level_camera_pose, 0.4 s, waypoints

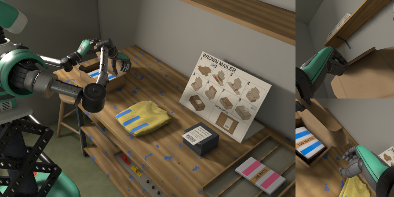R -150 886 1513, 0 100 1, 61 0 80, 30, tips 15 24 124, 21 70 125, 4 69 125, -12 70 121, -27 73 109. L -267 839 1698, 69 32 65, -23 95 -22, 0, tips 15 -40 123, 17 -52 125, 4 -53 124, -13 -52 122, -27 -57 109. Base. Camera 1060, 0 58 82, 100 0 0
R463721628500600501561500580030t500500500i500500500m500500500r500500500l500500500 L433710674569532565477595478000t500500500i500500500m500500500r500500500l500500500 B500500500

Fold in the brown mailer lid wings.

R463721628500600500561500580031 L434714675572518567487598487000t505469484i503517492m501508496r500503499l500501500
